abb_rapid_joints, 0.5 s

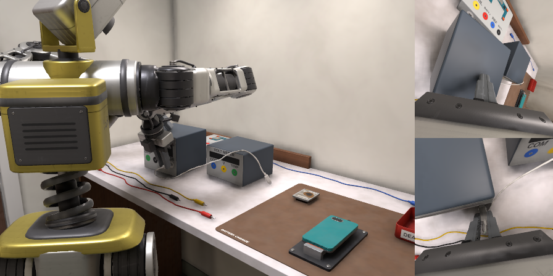R joints 88 45 -109 136 -121 91 -41, 330 -186 55, 26 -23 -94, -70 -72 -2, 15. L joints 102 -4 -110 73 -51 41 29, 431 -203 156, -5 -61 -79, -50 -67 55, 0. Torso joints 383. Base. Camera -759 -220 435, 96 -9 -26, -10 -100 0
T_ROB_R: MoveAbsJ [87.7,44.9,-109.4,135.9,-120.8,91.2,-40.8], vmax, fine, tool0;
T_ROB_R: g_MoveTo 14.8;
T_ROB_L: MoveAbsJ [101.7,-3.7,-109.6,72.9,-50.8,41.1,29.2], vmax, fine, tool0;
T_ROB_L: g_MoveTo 0.0;
Set_torso [383.1];
Set_base [0.0,0.0,0.0];

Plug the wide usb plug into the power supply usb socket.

T_ROB_R: MoveAbsJ [88.2,44.9,-109.2,134.7,-119.1,91.5,-43.1], vmax, fine, tool0;
T_ROB_R: g_MoveTo 0.2;
T_ROB_L: MoveAbsJ [100.5,-4.8,-110.7,72.1,-51.0,42.4,28.9], vmax, fine, tool0;
Set_torso [382.1];
Set_base [0.1,0.1,0.0];
